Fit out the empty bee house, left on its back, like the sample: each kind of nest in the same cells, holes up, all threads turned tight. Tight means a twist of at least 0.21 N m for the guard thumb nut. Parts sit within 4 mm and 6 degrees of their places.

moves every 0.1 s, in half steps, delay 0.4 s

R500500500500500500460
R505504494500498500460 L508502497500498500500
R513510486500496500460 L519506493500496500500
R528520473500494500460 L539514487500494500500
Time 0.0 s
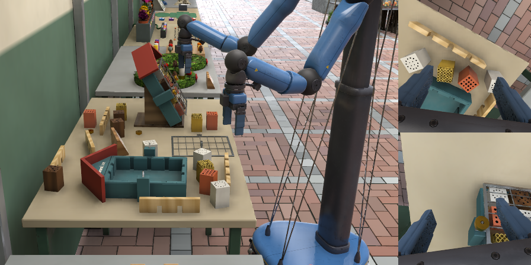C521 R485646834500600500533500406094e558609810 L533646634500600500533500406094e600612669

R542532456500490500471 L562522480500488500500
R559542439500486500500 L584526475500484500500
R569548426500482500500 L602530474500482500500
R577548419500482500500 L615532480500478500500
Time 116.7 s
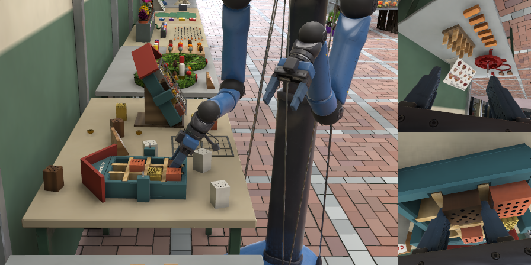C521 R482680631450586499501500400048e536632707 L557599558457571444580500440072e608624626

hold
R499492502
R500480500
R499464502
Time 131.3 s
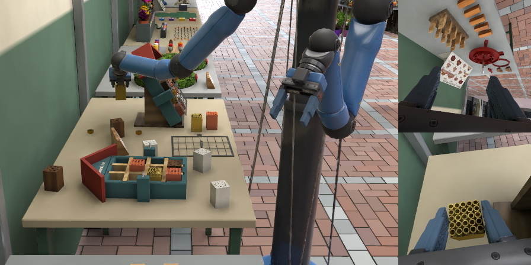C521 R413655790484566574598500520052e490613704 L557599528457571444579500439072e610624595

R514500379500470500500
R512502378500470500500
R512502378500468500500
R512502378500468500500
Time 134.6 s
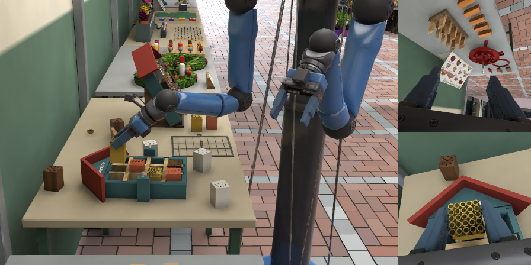C521 R433661630425566499499500600052e541632678 L558599528457571444579500439072e610624595

R502528501500498500500
R500534500
R500542500
R502544501
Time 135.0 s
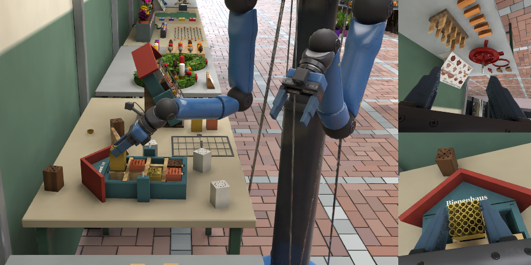C521 R433668630425566499499500600052e541632678 L558599528457571444579500439072e610624595

R502534501
R500522500
hold
R502502501
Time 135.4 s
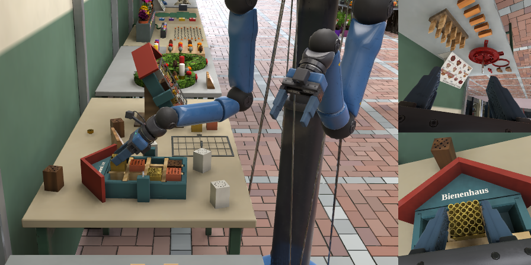C521 R433677630424566499498500600052e541632678 L558599528457571444579500439072e610624595

hold
hold
R498500499500500500510
R498500499500500500509
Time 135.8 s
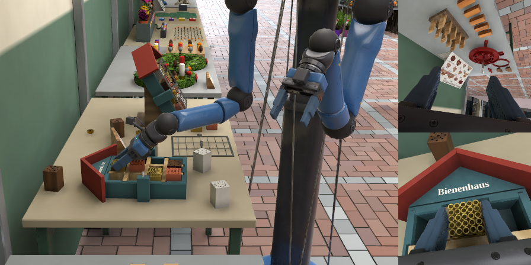C521 R433680630424565499498500600052e541632678 L558599528457571444579500439072e610624595

hold
hold
R500500500
hold
R502498501
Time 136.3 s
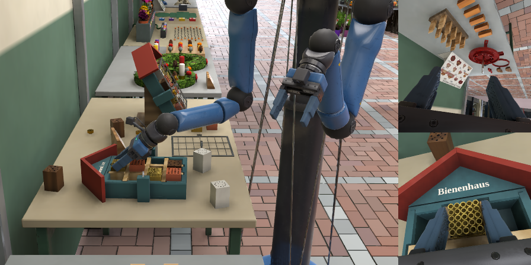C521 R433680630425566499498500600054e541632678 L558599528457571444579500439072e610624595

R499488502
R499476502500502500500
R498460499498506499500
R494448499495514496509
R485450500489530490500
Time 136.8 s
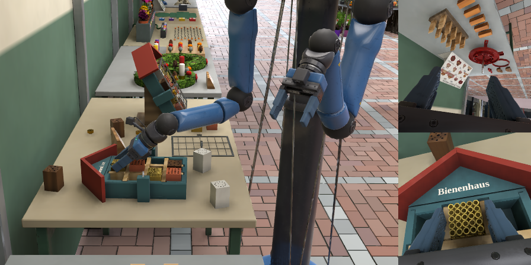C521 R433679630425566499498500600061e541632678 L558599528457571444579500439072e610624595

R478460499483546484500
R470480497477564478500
R467498496474576475500
R466504493473582472500
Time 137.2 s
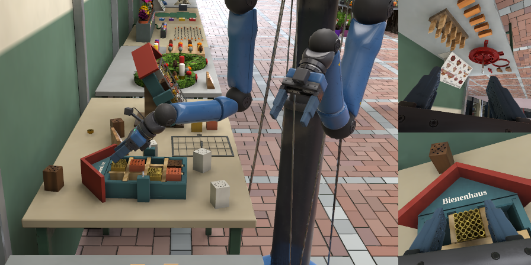C521 R431669630427568505511505599061e538632676 L558599528457571444579500439072e610624595

R467504491471582473500
R467502491467582476500
R469500490465580480500
R466500487465578486500
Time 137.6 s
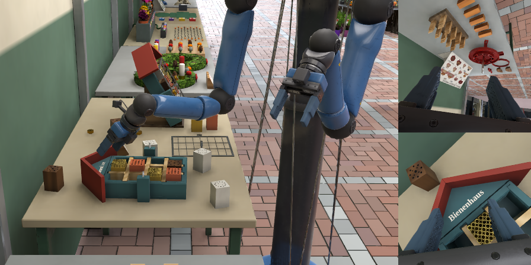C521 R425667630446581523556515581070e524631665 L558599528457571444579500439072e610624595

R463500485466578493500
R461500484466580497500
R459500483467580505500
R457498484468580512500
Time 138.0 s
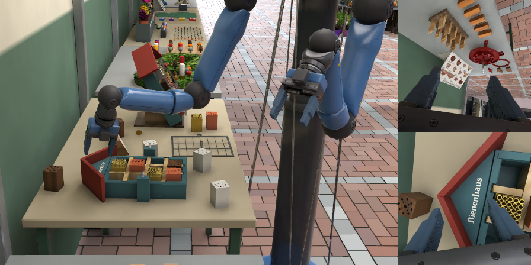C521 R418668627477594524595516528070e502622654 L557599528457571444579500439072e610624595

R455496483470580517500
R454498485472582522500
R451496486474582528500
R450496488475582530500
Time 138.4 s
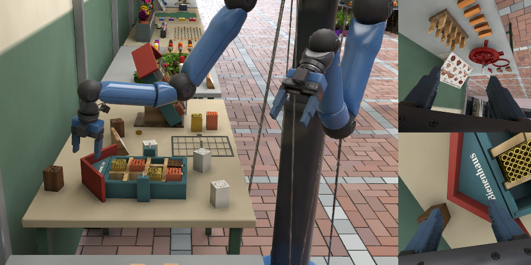C521 R409668623488599510592515464070e489615652 L557599528457571444579500439072e610624595

R450496490476582533500
R453496492477576531500
R458498491478568528500
R469512495484552521500
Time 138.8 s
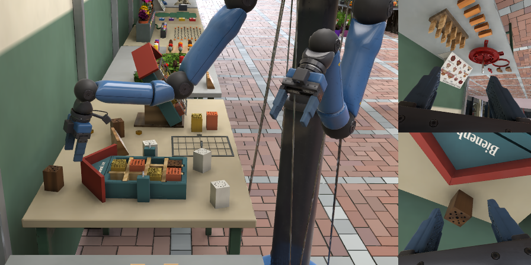C521 R398667620472596501549515414070e487614652 L558599528457571444579500439072e610624595

R481524498490532513500
R491528500495516506500
R497522501498506504500
R500512500
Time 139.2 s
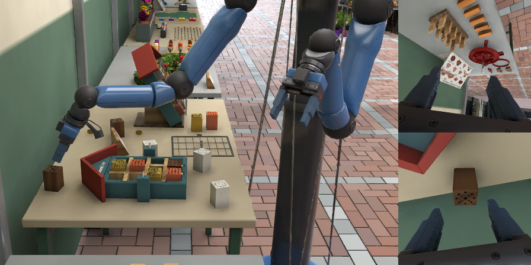C521 R388667618454588506494504400070e487613650 L558599528457571444579500439072e610624595

hold
hold
hold
R497508503500500500490
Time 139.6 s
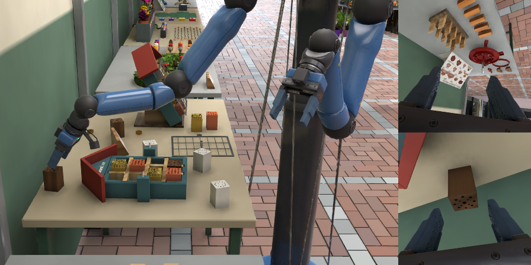C521 R386673618450586509482500402070e486612649 L558599528457571444579500439072e610624595

R489518504
R480530504
R478538505501500498500
R481532502
R488522501
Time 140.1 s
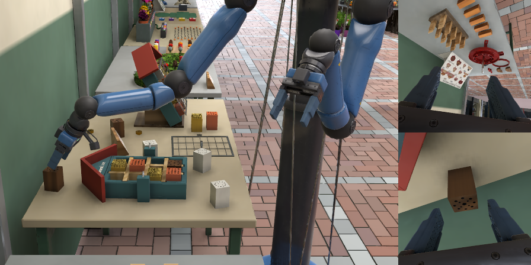C521 R385674618450586509482500402070e484610649 L558599528457571444579500439072e610624595

R495510502
R497502501500500500460
R499502502500500500460
R499502502500500500460
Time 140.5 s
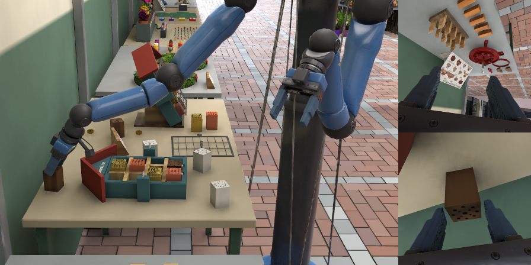C521 R381681619451587509482501402060e478604647 L557599528457571444579500439072e610624595

hold
R500500500500500500460
R500500500500500500490
R500500500500500500490
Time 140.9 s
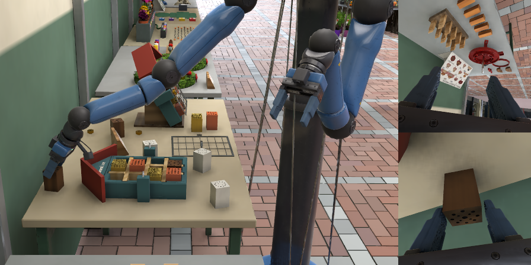C521 R380683619451587509482501402060e476602646 L558599528457571444579500439072e610624595

R500500500500500500490
hold
hold
hold
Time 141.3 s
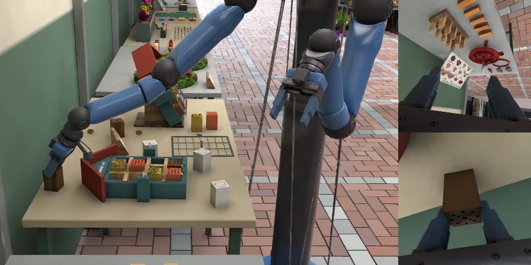C521 R380683619451587509482501402048e475601646 L558599528457571444579500439072e610624595

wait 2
R500488500
R500474500
R500452500
R504432502
R509416504
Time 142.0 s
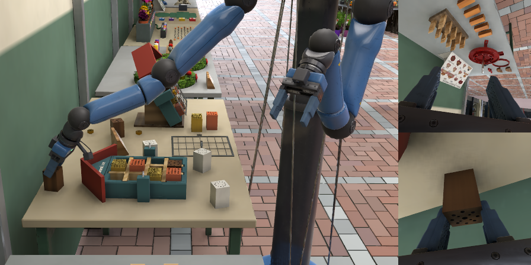C521 R380683619451587509482501402048e475601646 L558599528457571444579500439072e610624595

R520412509499498502500
R539426520500496500500
R560448532500494500500
R579472543500492500500
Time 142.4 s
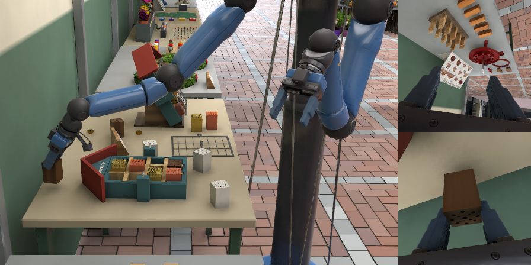C521 R380673619451587509482501402048e480606648 L557599528457571444579500439072e610624595

R594490550500492500500
R602498551500490500500
R602502551500490500500
R600502551503490499500
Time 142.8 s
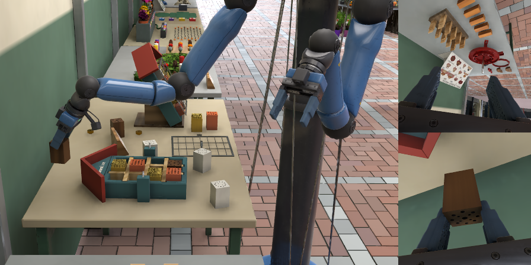C521 R389657623451587507485500401048e490616653 L557599528457571444579500439072e610624595

R598502550503490499500
R589510546500492500500
R575520539500494500500
R551534528500496500500
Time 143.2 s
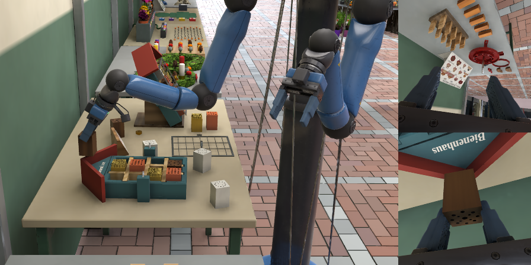C521 R413656636450587503494500400048e515629666 L558599528457571444579500439072e610624595

R530542516500496500500
R515538507
R504526502
R500514500
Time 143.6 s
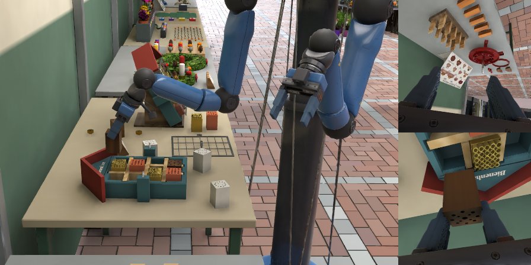C521 R430658644450587500499500400048e530632672 L558599528457571444579500439072e610624595

hold
hold
hold
hold
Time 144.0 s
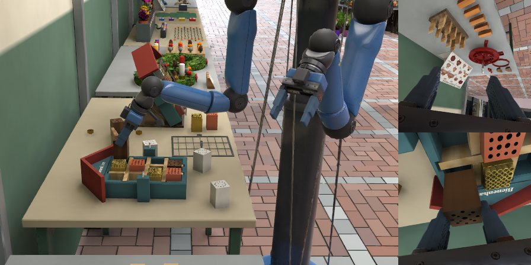C521 R434665646450587499501500400048e536632675 L558599528457571444579500439072e610624595

R499504502
R499510502
R502514501
R502516501
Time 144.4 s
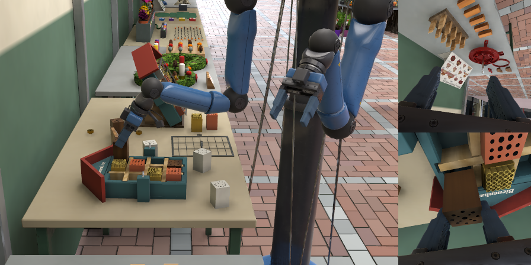C521 R434666646450587499501500400048e537632675 L558599528457571444579500439072e610624595

R502526501
R500536500
R500540500
R503538499
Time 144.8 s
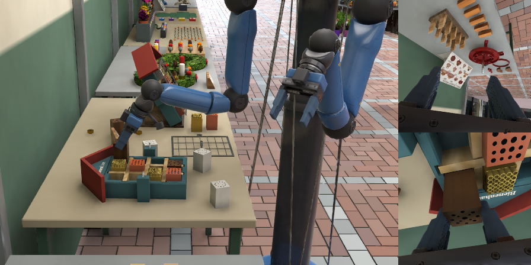C521 R434668647450587500501500400048e537632675 L557599528457571444579500439072e610624595

R503528499
R500516500
hold
hold
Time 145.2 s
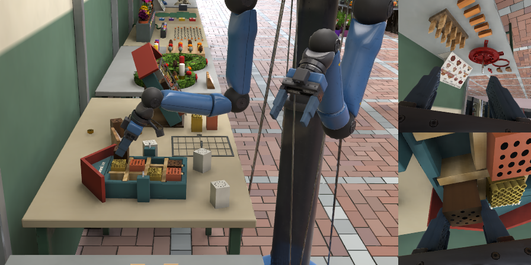C521 R434677647450587499501500400048e538632675 L558599528457571444579500439072e610624595

hold
R500500500500500500510
R500500500500500500507
hold
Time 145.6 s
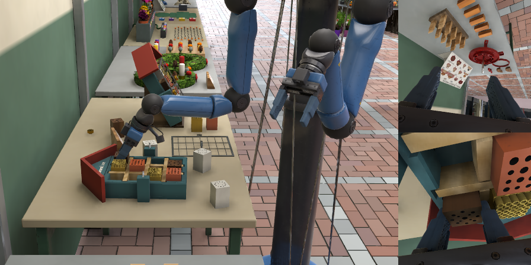C521 R434680647450587500501500400048e538632675 L558599528457571444579500439072e610624595

hold
R502492501
R502480501
R500462504500502500500
R498442510501504498500
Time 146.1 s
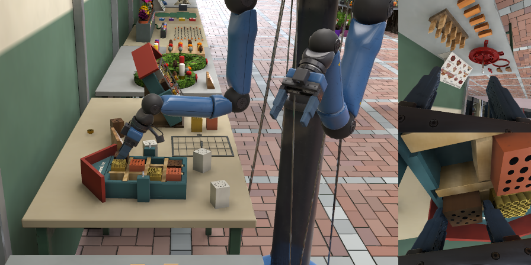C521 R434680647450587500501500400055e538632675 L558599528457571444579500439072e610624595

R494436528499510497516
R487440556497520497500
R483456585496528494500
R479480607495536491500
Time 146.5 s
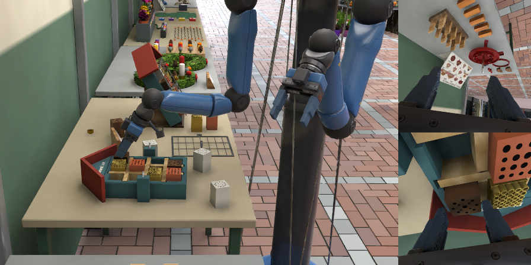C521 R434674647450587500500500400055e538632675 L558599528457571444579500439072e610624595

R475494621495542491500
R475500625495544491500
R477502626495544491500
R478502624497544492500
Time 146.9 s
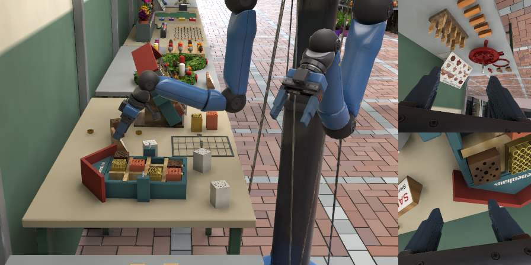C521 R431663665455589507479497402071e533632674 L558599528457571444579500439072e610624595

R478500624497544492500
R478500624496544489500
R476502623495542491500
R477502622495542491500
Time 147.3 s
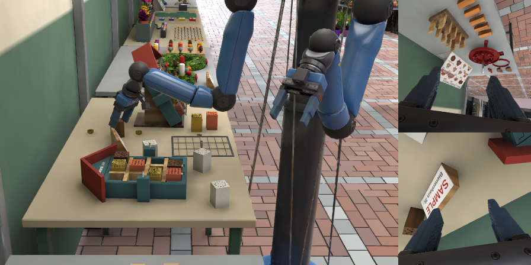C521 R426663689464592516452496413071e526631675 L558599528457571444579500439072e610624595

R479504618495542491500
R481512608497538492500
R486526584498530495500
R491542553499520497500
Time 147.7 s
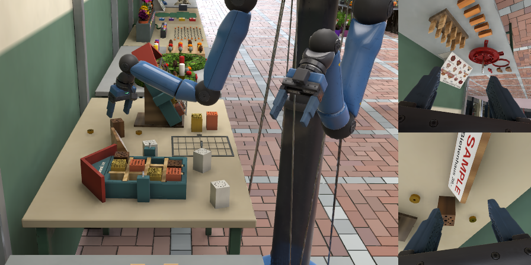C521 R421663720478595522423497436071e507626684 L558599528457571444579500439072e610624595

R496546527499510497500
R498538510
R499522502
R500508500502500501500
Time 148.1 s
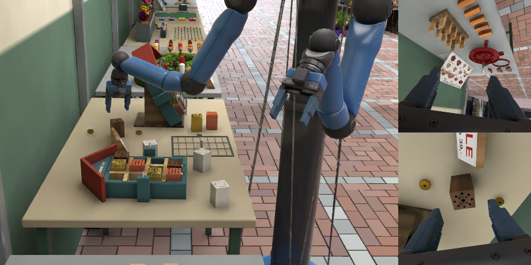C521 R417667738488596523411500455071e498621692 L557599528457571444579500439072e610624595

R501502498
hold
hold
R497506501500500500490
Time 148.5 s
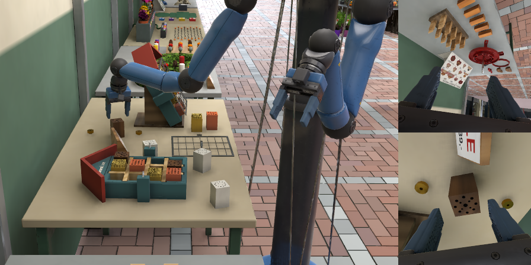C521 R417674741489597523410500457071e496620694 L558599528457571444579500439072e610624595

R497516503
R495528506499500502500
R494536508
R496530509
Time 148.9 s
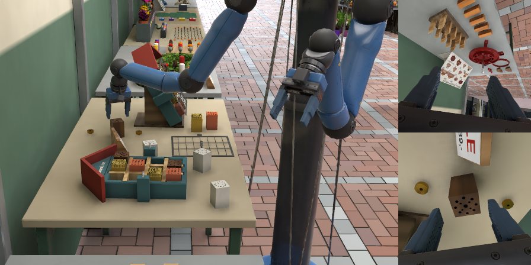C521 R417675740489597524410501457071e496620693 L558599528457571444579500439072e610624595

R497518505
R499510502
R500504500500500500460
R502502501500500500460
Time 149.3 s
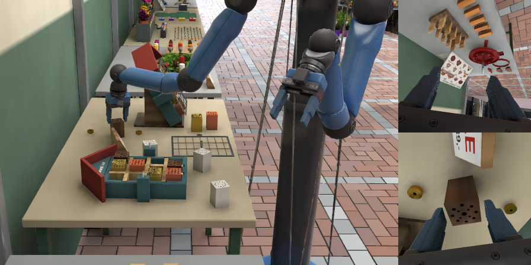C521 R416681742489597523410500457061e495619694 L558599528457571444579500439072e610624595

R499502502500500500460
hold
R500500500500500500460
R500500500500500500490
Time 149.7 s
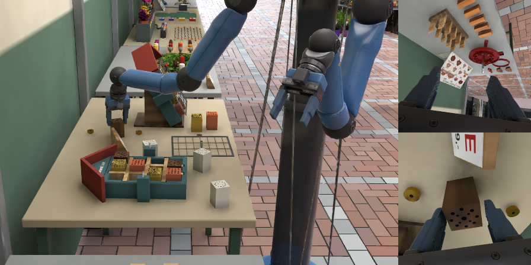C521 R415683742489597523410500457061e494619695 L558599528457571444579500439072e610624595

R500500500500500500490
R502500501500500500490
hold
hold
R500500500
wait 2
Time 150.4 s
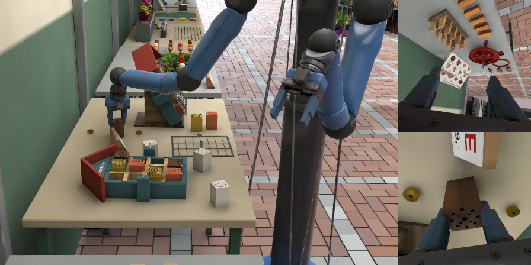C521 R415684743489597523410500457048e494619695 L558599528457571444579500439072e610624595

R500488500
R500472500
R500450500
R501428498
R503412488500494500500
R507410475500484500500
R515430449500468500500
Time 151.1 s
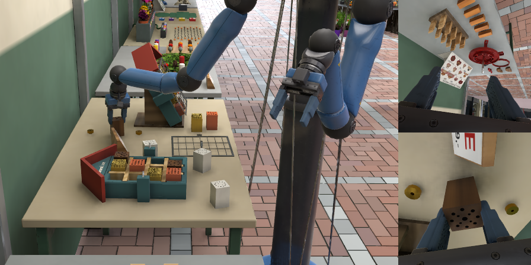C521 R415681743489597523410500457048e494619695 L557599528457571444579500439072e610624595

R518452422500454500500
R523476403501442498500
R527492389501434498500
R530500382500430500500
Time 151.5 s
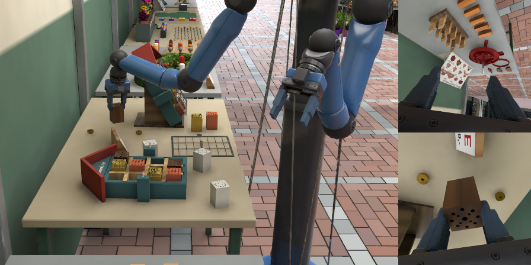C521 R416661739486596522414499449048e497621692 L558599528457571444579500439072e610624595

R530502382498428499500
R530502382498428499500
R530500382500428500500
R531500380500430500500
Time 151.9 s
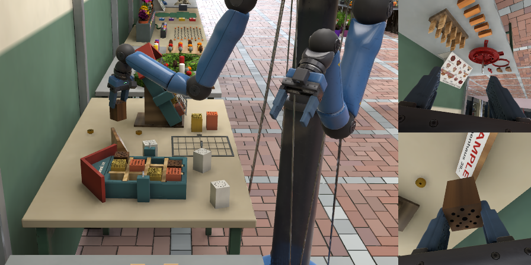C521 R421657720479596516439500420048e505625686 L558599528457571444579500439072e610624595

R533502381498430499500
R533502381498428499500
R533500381500428500500
R533500381500428500500
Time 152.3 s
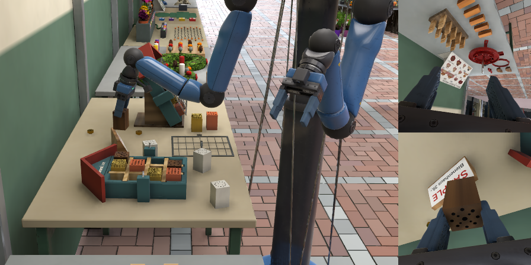C521 R429656690474596502496501400048e518630677 L558599528457571444579500439072e610624595

R535502382498428499500
R537502383498428499500
R537500383498430499500
R537500383498430499500
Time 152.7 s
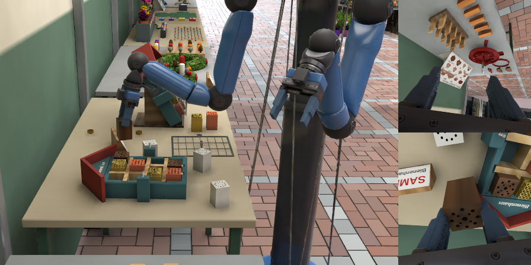C521 R436657664477597488548501412048e523631674 L558599528457571444579500439072e610624595

R535502386500430500500
R533506394500434500500
R529514410498444499500
R520530437498462499500
